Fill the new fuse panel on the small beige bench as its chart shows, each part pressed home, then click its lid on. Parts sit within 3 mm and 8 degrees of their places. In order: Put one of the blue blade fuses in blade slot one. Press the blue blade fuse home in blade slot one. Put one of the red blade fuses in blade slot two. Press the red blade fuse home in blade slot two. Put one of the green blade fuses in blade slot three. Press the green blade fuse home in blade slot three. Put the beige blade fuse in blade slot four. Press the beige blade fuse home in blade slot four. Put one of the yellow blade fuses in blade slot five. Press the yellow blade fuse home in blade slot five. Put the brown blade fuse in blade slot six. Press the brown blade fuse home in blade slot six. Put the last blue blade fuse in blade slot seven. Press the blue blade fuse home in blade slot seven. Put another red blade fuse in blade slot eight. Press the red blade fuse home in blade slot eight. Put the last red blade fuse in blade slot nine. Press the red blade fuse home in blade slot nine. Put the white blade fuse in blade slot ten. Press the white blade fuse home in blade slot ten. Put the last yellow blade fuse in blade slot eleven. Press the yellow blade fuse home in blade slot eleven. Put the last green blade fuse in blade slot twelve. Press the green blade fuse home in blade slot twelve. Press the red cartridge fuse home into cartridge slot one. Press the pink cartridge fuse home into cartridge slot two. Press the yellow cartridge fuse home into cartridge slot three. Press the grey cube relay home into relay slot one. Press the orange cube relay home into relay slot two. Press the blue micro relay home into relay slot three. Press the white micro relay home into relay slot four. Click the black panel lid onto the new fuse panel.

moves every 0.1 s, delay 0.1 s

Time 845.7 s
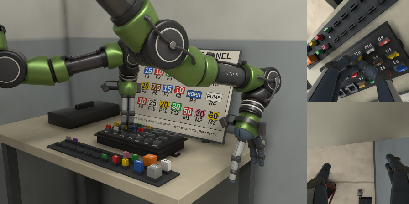C513 R561594457500600500565500576126t500425646i512574647m488574647e502510427 L478577505496598479481520596000t500504645i512493646m488499645e400527475

L498503500
L499503500500500499500
L499504500
L498505499t500489495i500515493m500506497
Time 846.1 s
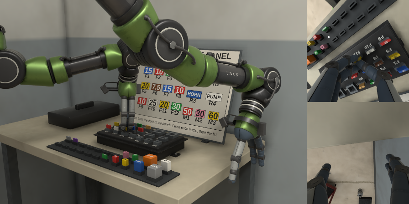C513 R561594457500600500565500576126t500425646i512574647m488574647e502510427 L478578505497598479482520596000t500504645i512493646m488499645e400527475

L497506499t500487493i500517492m500508496
L497507499t500484491i500519490m500510494
L497508499t500482490i500521489m500512493
L497508499t500480489i500523487m500514492
